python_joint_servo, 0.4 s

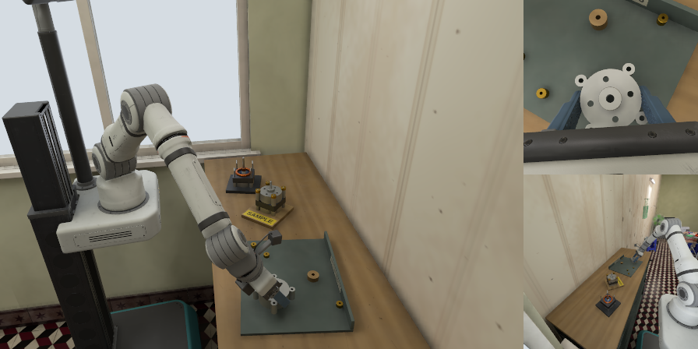R joints 65 47 84 41 54 69, 432 -528 52, 50 17 -85, 34 -94 1, 73. Torso joints 538. Camera 237 -1171 735, 22 85 -48, 97 -25 -1
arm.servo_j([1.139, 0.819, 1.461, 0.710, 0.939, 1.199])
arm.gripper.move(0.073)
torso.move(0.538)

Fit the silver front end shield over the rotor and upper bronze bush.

arm.servo_j([1.061, 0.623, 1.674, 0.701, 0.953, 1.138])
arm.gripper.move(0.063)
